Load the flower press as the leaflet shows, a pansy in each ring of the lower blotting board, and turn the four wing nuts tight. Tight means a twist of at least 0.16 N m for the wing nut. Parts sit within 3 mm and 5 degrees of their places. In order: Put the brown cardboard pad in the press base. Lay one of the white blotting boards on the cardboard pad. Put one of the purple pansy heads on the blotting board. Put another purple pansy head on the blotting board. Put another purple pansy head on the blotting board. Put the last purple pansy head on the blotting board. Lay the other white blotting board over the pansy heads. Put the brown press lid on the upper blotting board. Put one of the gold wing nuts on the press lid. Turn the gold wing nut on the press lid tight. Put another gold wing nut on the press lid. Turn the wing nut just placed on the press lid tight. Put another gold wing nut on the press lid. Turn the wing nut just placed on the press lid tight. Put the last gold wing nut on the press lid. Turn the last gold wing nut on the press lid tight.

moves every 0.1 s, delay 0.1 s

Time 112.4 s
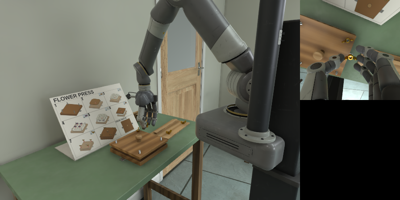C516 R489599481500600501536499593034t500472675i530524677m500530678r470523677e528461423

R459499470500489500500e490507486
R459499470500489500500e490508487
R460499471500489500500e490509487
R464499474500491501500e490509489
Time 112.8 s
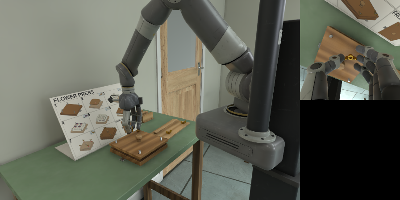C516 R470598468501600500520499598034t500472675i530524677m500530678r470523677e523464416

R469499477499492501500
R478499484499494501500
R487500491500496500500
R494500495
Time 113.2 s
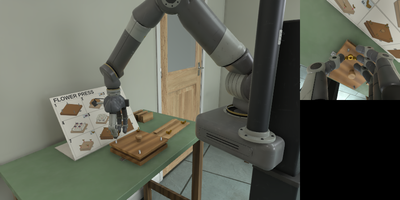C516 R459598459500600500509500600034t500472675i530524677m500530678r470523677e520467413

R498499499500500501500
hold
hold
R500504500
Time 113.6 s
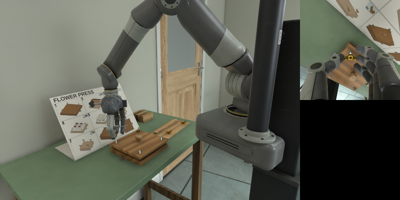C516 R458598458500600500508500600034t500472675i530524677m500530678r470523677e520467413

R500508500
R501510501
R501510501t500504500m500491498
R501509500
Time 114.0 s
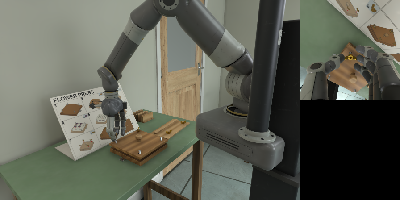C516 R458602458500600500508500600034t500472675i530524677m500530678r470523677e518469414

R500508499
R500506500t500506499i500499500r500499500
R500505501
hold
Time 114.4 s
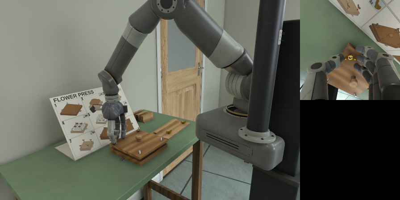C516 R458605458500600500508500600034t500471676i530524677m500529678r470523677e517470414

hold
Rt500505499m500493498
Rr500501500
Rt500503499m500495499
Rt500501500m500498500r500501500
Rt500499500i500501500m500501500
Rt500498500i500503500m500502500r500502500
Rt500497500i500504500m500504500r500503500
Rt500496500i500505500m500505500r500505500
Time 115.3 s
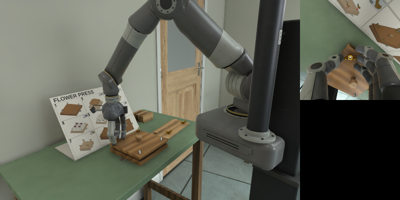C516 R458605458500600500508500600038t500469676i530525677m500530678r470524677e517470414

Rt500495500i500506501m500503500r500507501
Rt500497500i500505501m500501500r500507501
Ri500504501
hold
